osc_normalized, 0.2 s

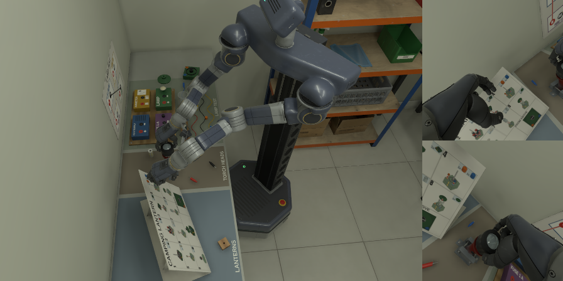R 488 -190 190, 0 1 -100, 93 -38 -1, 35, tips 14 13 124, 15 80 125, 7 45 63, -10 42 56, -22 42 51. L 615 -6 298, 0 0 -100, -79 61 0, 50, tips 15 -14 124, 24 -79 125, 6 -80 126, -10 -40 66, -21 -39 59. Base. Camera 871 579 1379, -38 -45 -81, -77 64 0

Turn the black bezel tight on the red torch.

[-0.004, 0.006, -0.001, 0.005, 0.001, -0.503, 0.60, 0.000, 0.000, 0.000, 0.000, 0.000, 0.000, 0.000, 0.000, 0.000, 0.000, 0.000, 0.000, 0.000, 0.000, 0.000, 0.000, 0.000, 0.000, 0.000, 0.000, 0.000, -0.05, 0.000, 0.000, 0.000, 0.000, 0.000, 0.000, 0.000, 0.000, 0.000, 0.000, 0.000, 0.000, 0.000, 0.000, 0.000, 0.000, 0.000, 0.000]
